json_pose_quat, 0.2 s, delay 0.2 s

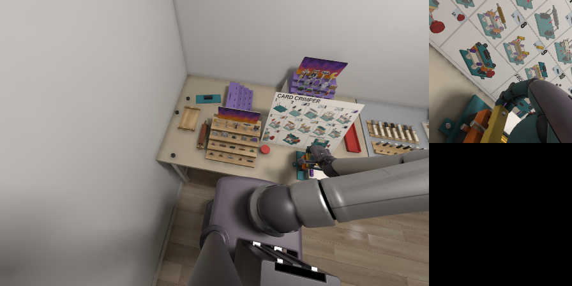R 367 -258 106, 2 -19 -98, 100 0 2, 67, tips 15 2 125, 24 84 125, 6 85 125, -10 43 56, -22 42 51. Base. Camera 1 164 881, 42 8 -90, 19 -98 0
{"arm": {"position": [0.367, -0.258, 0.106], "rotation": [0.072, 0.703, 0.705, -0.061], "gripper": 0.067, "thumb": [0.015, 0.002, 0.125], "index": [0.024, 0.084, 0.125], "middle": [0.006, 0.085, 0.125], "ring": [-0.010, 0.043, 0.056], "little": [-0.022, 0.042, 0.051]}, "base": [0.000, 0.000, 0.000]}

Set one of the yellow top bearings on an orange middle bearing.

{"arm": {"position": [0.368, -0.257, 0.102], "gripper": 0.052, "thumb": [0.016, 0.017, 0.125], "index": [0.023, 0.077, 0.125], "middle": [0.006, 0.080, 0.125], "ring": [-0.010, 0.043, 0.055], "little": [-0.021, 0.041, 0.052]}}
